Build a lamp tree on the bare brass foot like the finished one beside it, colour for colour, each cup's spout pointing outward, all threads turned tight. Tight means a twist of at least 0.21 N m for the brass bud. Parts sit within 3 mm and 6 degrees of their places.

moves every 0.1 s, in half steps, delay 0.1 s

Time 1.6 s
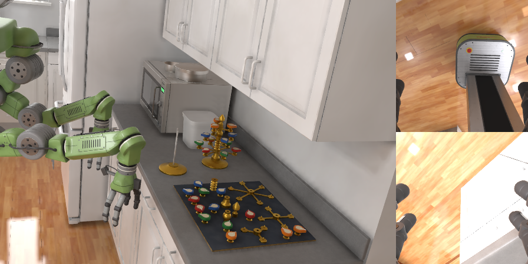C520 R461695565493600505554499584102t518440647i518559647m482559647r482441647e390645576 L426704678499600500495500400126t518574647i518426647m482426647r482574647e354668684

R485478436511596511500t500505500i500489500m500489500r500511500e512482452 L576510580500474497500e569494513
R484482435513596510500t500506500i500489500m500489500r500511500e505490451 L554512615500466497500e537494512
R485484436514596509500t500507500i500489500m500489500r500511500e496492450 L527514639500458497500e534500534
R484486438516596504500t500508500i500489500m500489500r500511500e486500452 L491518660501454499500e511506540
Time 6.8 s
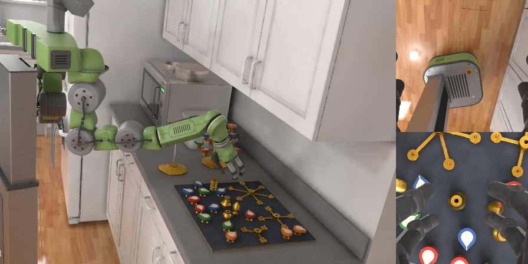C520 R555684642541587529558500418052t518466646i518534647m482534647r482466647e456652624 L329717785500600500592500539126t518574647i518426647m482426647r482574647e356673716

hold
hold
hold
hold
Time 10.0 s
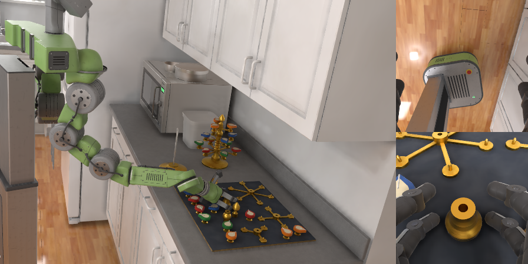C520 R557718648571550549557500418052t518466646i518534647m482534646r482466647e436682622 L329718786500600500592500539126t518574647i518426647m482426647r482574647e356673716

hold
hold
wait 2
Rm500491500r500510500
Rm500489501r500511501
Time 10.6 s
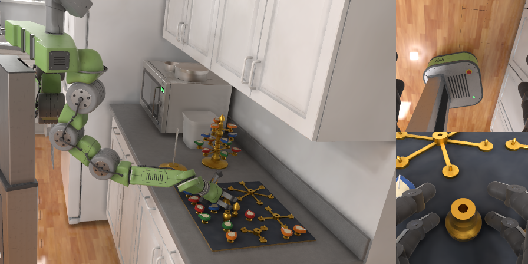C520 R557717648571550549557500418052t518466646i518534647m482534647r482466647e436681622 L329717786500600500592500539126t518574647i518426647m482426647r482574647e356673716

Rm500482496r500518496
Rm500482495r500518495
Rm500482494r500518494
hold
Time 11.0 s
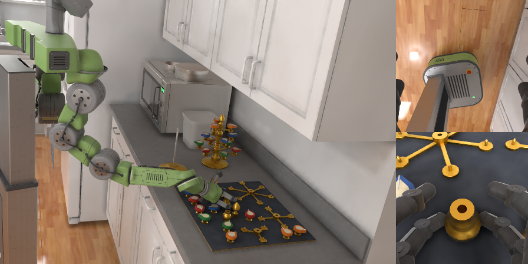C520 R557717648571550549557500418052t518466646i518534647m482525646r482475647e436681622 L329717786500600500592500539126t518574647i518426647m482426647r482574647e356673716

hold
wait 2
R499488499
R499476499
R499462499
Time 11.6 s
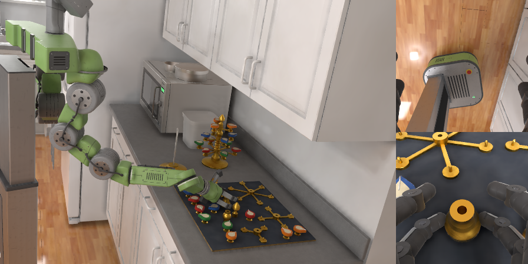C520 R557715648571549549557500418052t518466646i518534647m482525646r482475647e436681622 L329717786500600500592500539126t518574647i518426647m482426647r482574647e356673716

R497458500
R497468500
hold
R499498499
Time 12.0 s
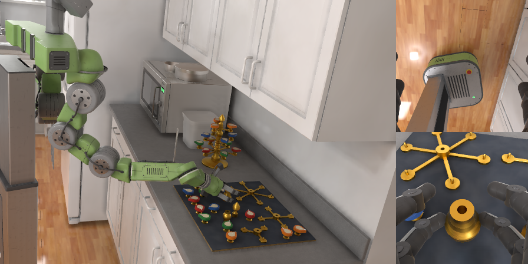C520 R557710648571550549557500418052t518466646i518534647m482525646r482475647e435679623 L329718786500600500592500539126t518574647i518426647m482426647r482574647e356673716

hold
R500496500
R497480511500498500500
R493460527500496500500
R488444551500492500500
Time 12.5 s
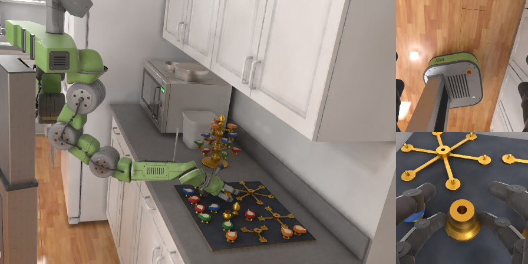C520 R557707650571550550558500418052t518466646i518534647m482525646r482475647e436678623 L329717786500600500592500539126t518574647i518426647m482426647r482574647e356673716

R485436573501488501500
R481432589499486501500
R475434597499486501500
R466440600499486501500
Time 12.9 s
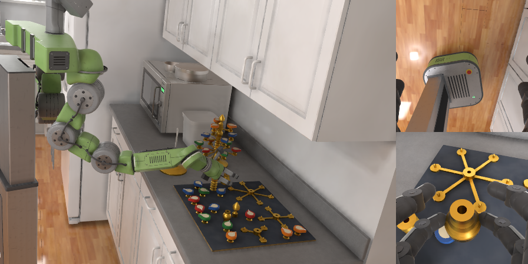C520 R555696663567550555563500422052t518466646i518534647m482525646r482475647e436675625 L329717786500600500592500539126t518574647i518426647m482426647r482574647e356673716

R461442600501486501500
R455446600501486501500
R451450598499488501500
R445456598499488501500
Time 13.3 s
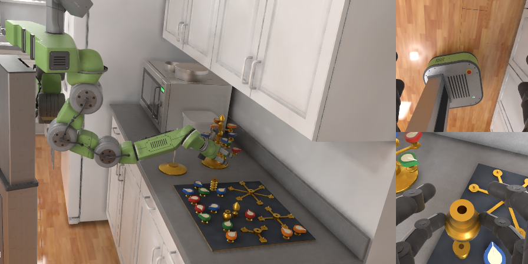C520 R547685685561551560570501429052t518466646i518534647m482525646r482475647e436671629 L329718786500600500592500539126t518574647i518426647m482426647r482574647e356673716

R440458596
R433452586499496501500
R423444576499502501500
R412440564499504501500
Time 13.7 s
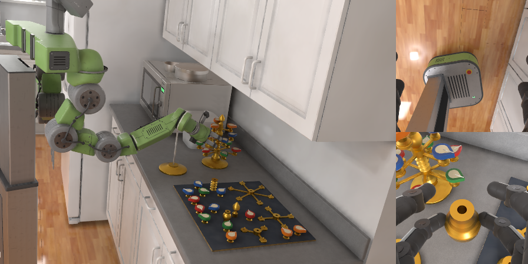C520 R533674707558553562573500432052t518466646i518534647m482525646r482475647e432667634 L329718786500600500592500539126t518574647i518426647m482426647r482574647e356673716

R407442554500504503500
R410442543500498503500
R420450533500492503500
R440478522499490501500
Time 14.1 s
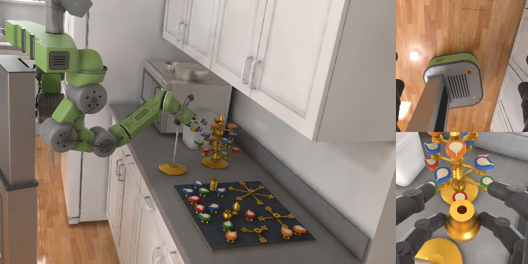C520 R514662718558554561572500431052t518466646i518534647m482525646r482475647e428666635 L329718786500600500592500539126t518574647i518426647m482426647r482574647e356673716

R462502512499490501500
R482510504
R494502500501496501500
hold
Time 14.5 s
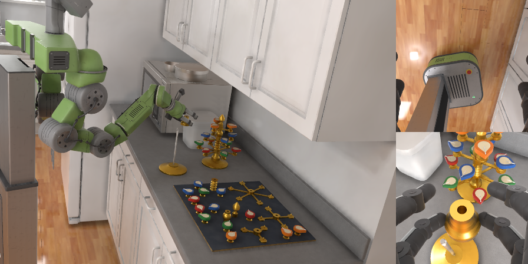C520 R507662721554555564576501435052t518466646i518534647m482525646r482475647e426666634 L329718786500600500592500539126t518574647i518426647m482426647r482574647e356673716

hold
Re518546519
R499498496
R492502497501500499500
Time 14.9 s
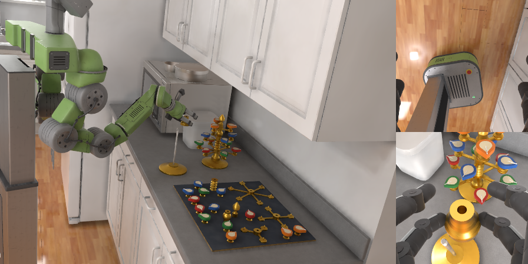C520 R507662722554555564576501435052t518466646i518534647m482525646r482475647e427667634 L329718786500600500592500539126t518574647i518426647m482426647r482574647e356673716

R475508500501500496500
R463516502501500496500
R462520501504500496500
R472524500503500497500
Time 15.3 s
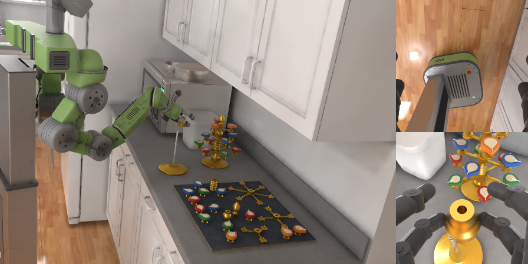C520 R502664722555553565576500435052t518466646i518534647m482525646r482475647e422670631 L329718786500600500592500539126t518574647i518426647m482426647r482574647e356673716

R486526500
R496518499
R500510497
hold
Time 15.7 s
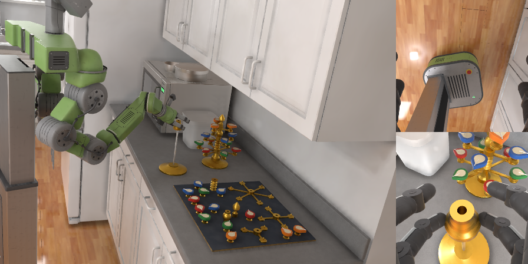C520 R500669723556551565576500435052t518466646i518534647m482525646r482475647e421672629 L329718786500600500592500539126t518574647i518426647m482426647r482574647e356673716

hold
hold
hold
hold
R500498497
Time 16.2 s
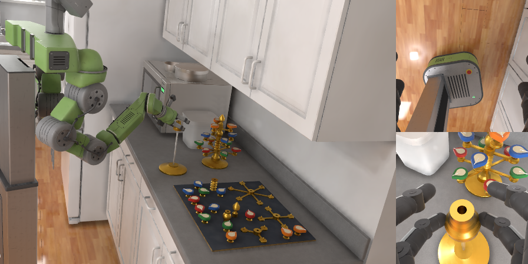C520 R500669723556551565576500435052t518466646i518534647m482525646r482475647e421672629 L329718786500600500592500539126t518574647i518426647m482426647r482574647e356673716

hold
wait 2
R499518496e497514497 Le500498500
R499538496
R500556497
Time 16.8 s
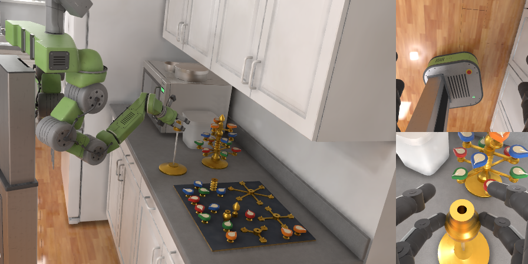C520 R500672722555552565576500435052t518466646i518534647m482525646r482475647e420674629 L329718786500600500592500539126t518574647i518426647m482426647r482574647e356673716

R500564497
R499570496
R499570496
R500572497
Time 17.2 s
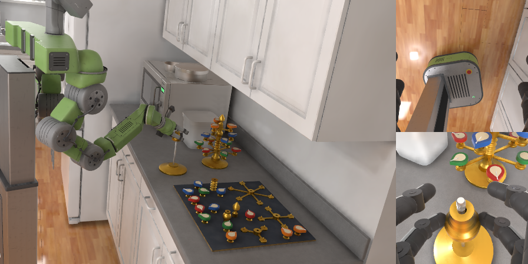C520 R500685723555552565576500435052t518466646i518534647m482525646r482475647e417679626 L329718786500600500592500539126t518574647i518426647m482426647r482574647e356673716

R500572497
R499570496
R499568496
R500564497
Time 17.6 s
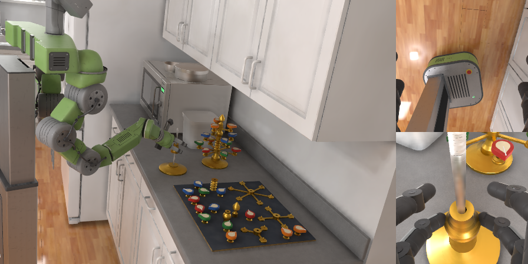C520 R500701722555551565576500435052t518466646i518534647m482525646r482475647e416682624 L329718786500600500592500539126t518574647i518426647m482426647r482574647e356673716

R500554497
R499542496
R499530496
R499518496
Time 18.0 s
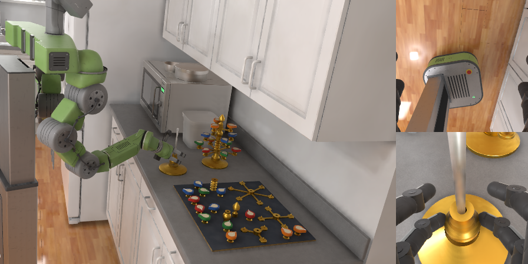C520 R500711722556551565576500435052t518466646i518534647m482525646r482475647e415685623 L329718786500600500592500539126t518574647i518426647m482426647r482574647e356673716

hold
hold
Rm500507500r500494500
Rm500513500r500487500
Rm500513500r500486500
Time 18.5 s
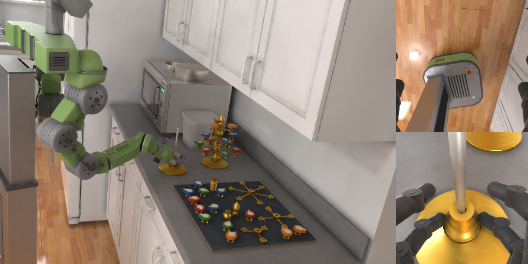C520 R500713722556551565576500435052t518466646i518534647m482527646r482473647e415685623 L329718786500600500592500539126t518574647i518426647m482426647r482574647e356673716

Rm500514500r500487500
Rm500504500r500497500
Rm500499500r500502500
hold
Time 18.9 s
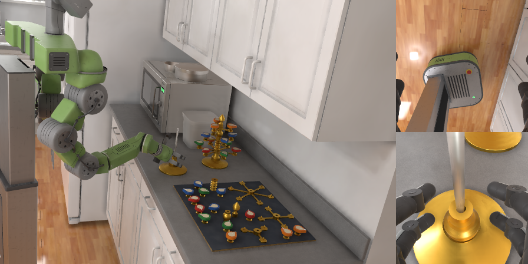C520 R500713722556552565576500435052t518466646i518534647m482540646r482460647e415685623 L329718786500600500592500539126t518574647i518426647m482426647r482574647e356673716

hold
hold
R490482487t500502500i500497500m500497500r500503500
R480464474t500505500i500495500m500495500r500505500
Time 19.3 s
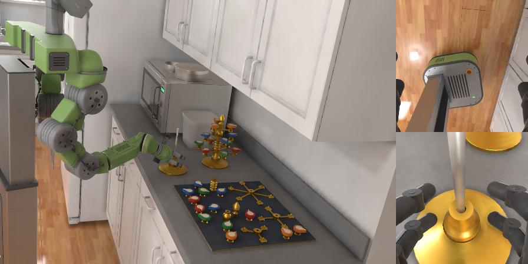C520 R499712721556551565576500435051t518466646i518533647m482536646r482464647e414684622 L329718786500600500592500539126t518574647i518426647m482426647r482574647e356673716

R476452459i500495500m500495500r500505500
R485452448499502501500t500505500i500495500m500495500r500505500e472492471 Le500498500
R513468442496506504500m500495500r500505500
R549488444493512507500m500495500r500505500
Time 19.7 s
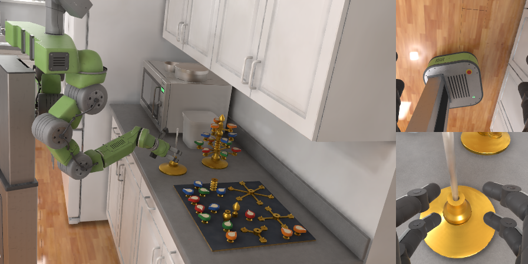C520 R497703712556553564575500434040t518472646i518528647m482531647r482469647e409682617 L329717786500600500592500539126t518574647i518426647m482426647r482574647e356673716

R583500453491516508500t500505499i500491498m500492498r500509498
R604502466491518508500t500501500i500499500m500498500r500502500
R618500477493514507500t500499500i500501500
R619500484494506506500
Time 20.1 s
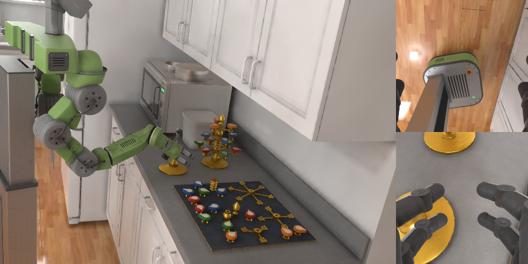C520 R517704704559560555568500426035t518474646i518525646m482526646r482474646e419681626 L329718786500600500592500539126t518574647i518426647m482426647r482574647e356673716

R618498480494500503500
R616500473496496501500
R615500466499494501500
R615500460500494500500
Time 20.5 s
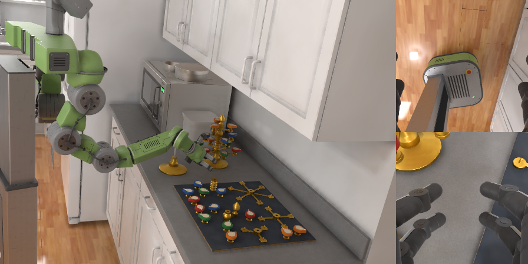C520 R542704699556562554570500428038t518473646i518526646m482527646r482473647e437679634 L329718786500600500592500539126t518574647i518426647m482426647r482574647e356673716

R615500457501494499500
R614502456501494499500
R612502455500494497500
R611504456499494499500
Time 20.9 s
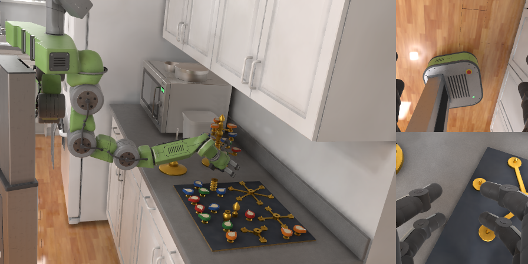C520 R562704692554562557573501431038t518473646i518526646m482527646r482473647e452675635 L329718786500600500592500539126t518574647i518426647m482426647r482574647e356673716

R604506457500494500500
R592510463501494499500
R567520471500496497500
R541524482
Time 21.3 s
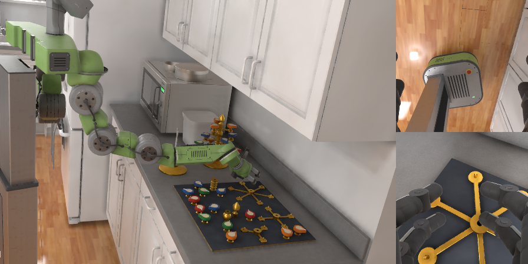C520 R583706684551561560576501435038t518473646i518526646m482527646r482473647e473666634 L329717786500600500592500539126t518574647i518426647m482426647r482574647e356673716

R517516492
R503504497500500500500
hold
hold
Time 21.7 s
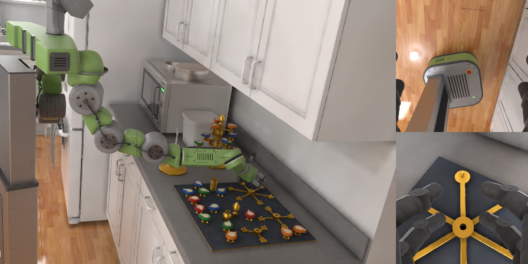C520 R587709682551561560576500435038t518473646i518526646m482527646r482473647e479664633 L329717786500600500592500539126t518574647i518426647m482426647r482574647e356673716

hold
hold
R499500501
R499500501
hold
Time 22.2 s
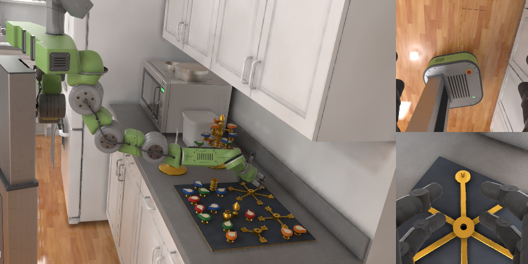C520 R587710682551561560576500435038t518473646i518526646m482527646r482473647e479664633 L329717786500600500592500539126t518574647i518426647m482426647r482574647e356673716

R497498500
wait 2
R497514497
R497528494
R497534494
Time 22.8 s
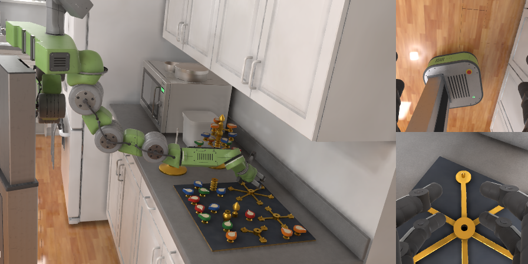C520 R587711682551561560576500435038t518473646i518526646m482527646r482473647e479664633 L329717786500600500592500539126t518574647i518426647m482426647r482574647e356673716

R499526499
R497518500
hold
hold
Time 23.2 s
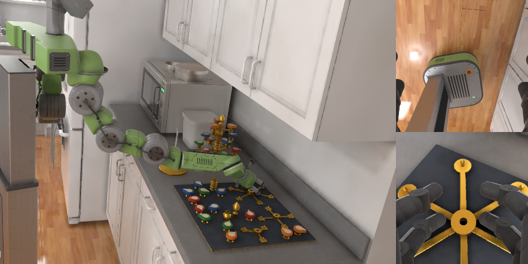C520 R587717682551561560576500435038t518473646i518526646m482527646r482473647e479665633 L329717786500600500592500539126t518574647i518426647m482426647r482574647e356673716

hold
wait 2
R499496499
hold
hold
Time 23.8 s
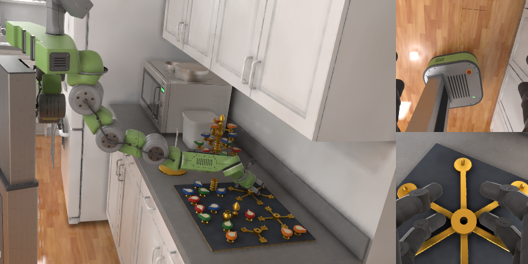C520 R587717682551561560576500435038t518473646i518526646m482527646r482473647e479665633 L329717786500600500592500539126t518574647i518426647m482426647r482574647e356673716

hold
Rm500492502r500509501
Rm500482494r500518494
Rm500482494r500518494
Rm500483493r500517493
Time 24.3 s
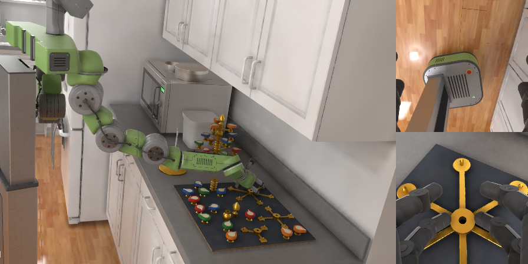C520 R587717682551561560576500435038t518473646i518526646m482520645r482481645e479665633 L329717786500600500592500539126t518574647i518426647m482426647r482574647e356673716

Rm500483493r500517493
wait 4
R497488497
R497476497
R499460499
R497452500
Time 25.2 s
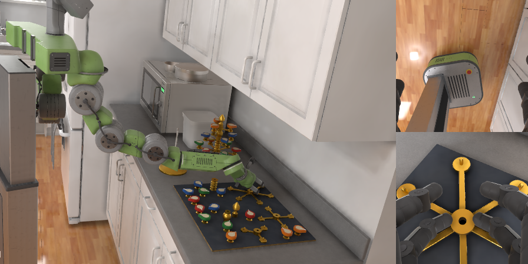C520 R587715682551562560576500435038t518473646i518526646m482519645r482481645e479665633 L329717786500600500592500539126t518574647i518426647m482426647r482574647e356673716

R497464500
hold
hold
hold
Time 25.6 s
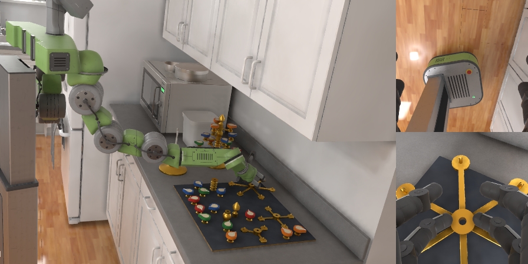C520 R587709682551561560576500435038t518473646i518526646m482519645r482481645e479664633 L329717786500600500592500539126t518574647i518426647m482426647r482574647e356673716

R496474499
R492446500
R486416506
R474402511
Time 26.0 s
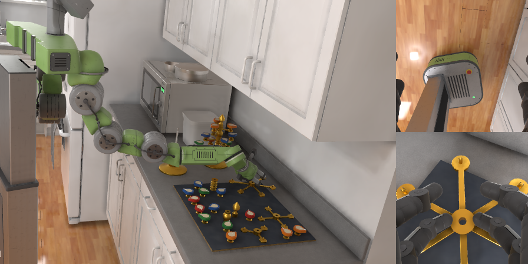C520 R586703682551561560576500435038t518473646i518526646m482519645r482481645e477662633 L329717786500600500592500539126t518574647i518426647m482426647r482574647e356673716

R459392521
R442396529499500501500
R427406537
R418416542e455500516 Le500498500
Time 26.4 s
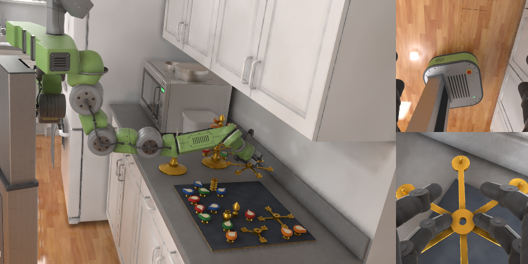C520 R577682687551562560576500435038t518473646i518526646m482519645r482481645e469659635 L329717786500600500592500539126t518574647i518426647m482426647r482574647e356673716

R408430549499498501500e449504516
R402440551497498503500e446502516 Le500504503
R398450553e445500515
R395456553e443504514
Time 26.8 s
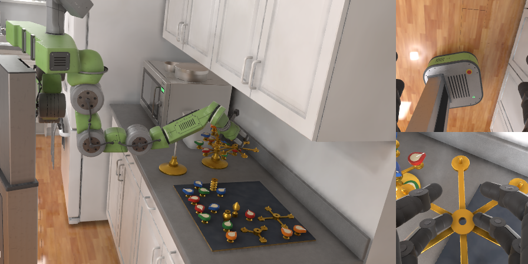C520 R559668697551563559576500435038t518473646i518526646m482519645r482481645e458660638 L329718786500600500592500539126t518574647i518426647m482426647r482574647e356673716

R393458554500500503500e446502514
R393462554499500504500e455508516 Le500498500
R393464554499498504500
R393468554
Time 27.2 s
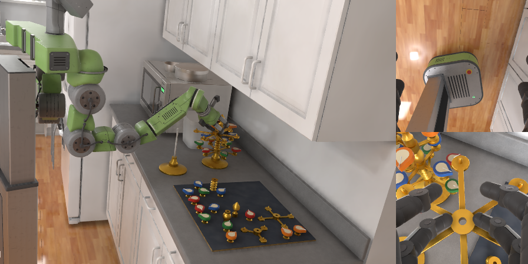C520 R537660708550564558576500435038t518473646i518526646m482519645r482481645e447662641 L329718786500600500592500539126t518574647i518426647m482426647r482574647e356673716

R393472554497498503500
R392480555
R399492551
R410508543500500503500
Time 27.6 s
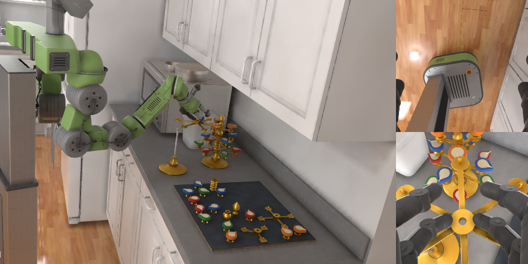C520 R515656719549565557576500435038t518473646i518526646m482519645r482481645e437662643 L329718786500600500592500539126t518574647i518426647m482426647r482574647e356673716

R439526529
R467534515
R489526503
hold
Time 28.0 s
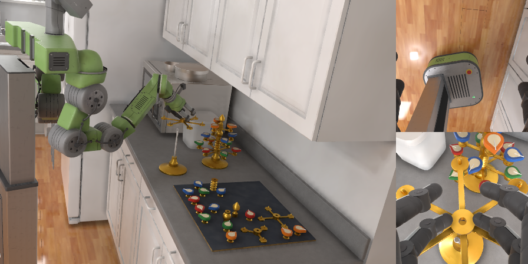C520 R504661725549566557576501435038t518473646i518526646m482519645r482481645e432665642 L329718786500600500592500539126t518574647i518426647m482426647r482574647e356673716

R499498496499498501500
hold
Re518536521
hold
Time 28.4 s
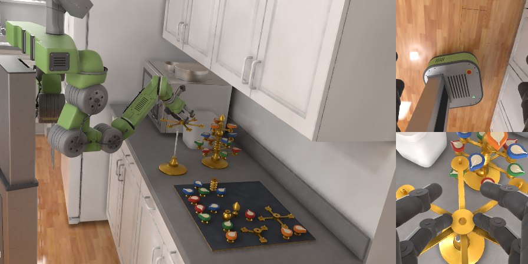C520 R504662725548567557576501435038t518473646i518526646m482519645r482481645e433665643 L329718786500600500592500539126t518574647i518426647m482426647r482574647e356673716

hold
R489504491503504500500e492514494 Le500498500
R479512484503506500500
R478520483503506500500
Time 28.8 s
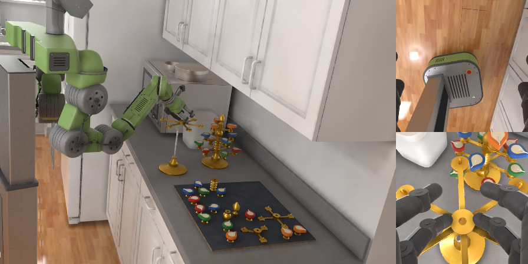C520 R504662725548566557576501435038t518473646i518526646m482519645r482481645e433666643 L329718786500600500592500539126t518574647i518426647m482426647r482574647e356672716

R483522489
R490524493
R496518496
R500510497
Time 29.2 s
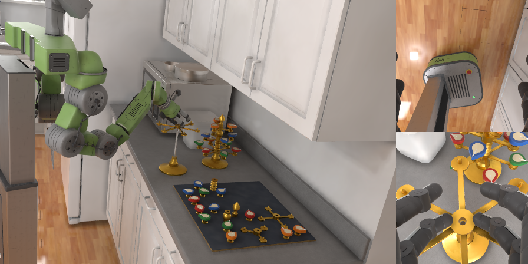C520 R500667723550565557574502433038t518473646i518526646m482519645r482481645e429670639 L329718786500600500592500539126t518574647i518426647m482426647r482574647e356672716

Re507524510
hold
hold
hold
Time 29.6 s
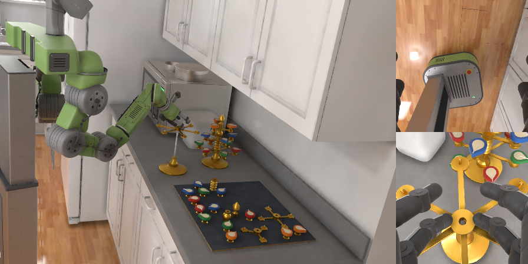C520 R501669723550565557574502433038t518473646i518526646m482519645r482481645e429672639 L329718786500600500592500539126t518574647i518426647m482426647r482574647e356672716

hold
hold
Re503512506
R500496494
hold
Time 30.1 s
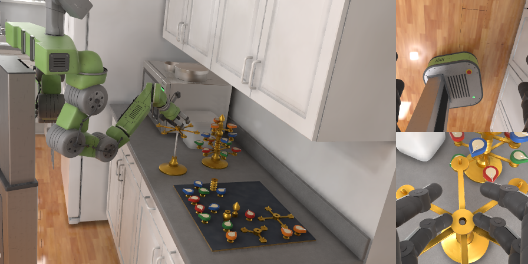C520 R501669723550565557574502433038t518473646i518526646m482519645r482481645e429673640 L329718786500600500592500539126t518574647i518426647m482426647r482574647e356672716

R499498496
hold
hold
R499516496
R499536496
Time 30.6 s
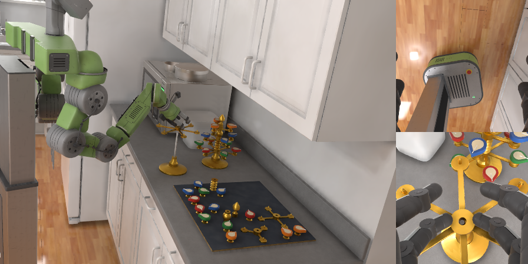C520 R501669723550565557574502433038t518473646i518526646m482519645r482481645e429674639 L329718786500600500592500539126t518574647i518426647m482426647r482574647e356672716

R499554496
R499558496
R499566496
R499566496
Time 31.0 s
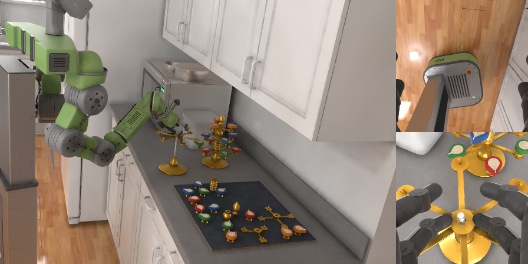C520 R501680723550566557574502433038t518473646i518526646m482519645r482481645e426678636 L329718786500600500592500539126t518574647i518426647m482426647r482574647e356672716

R499566496
R499562496
R499556496
R499548496
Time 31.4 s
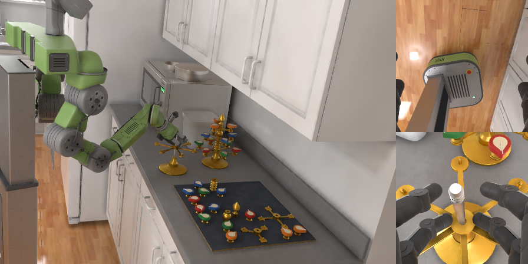C520 R501695723550566557574502433038t518473646i518526646m482519645r482481645e423683632 L329718786500600500592500539126t518574647i518426647m482426647r482574647e356672716

R499538496
R499528496
R499514496
hold
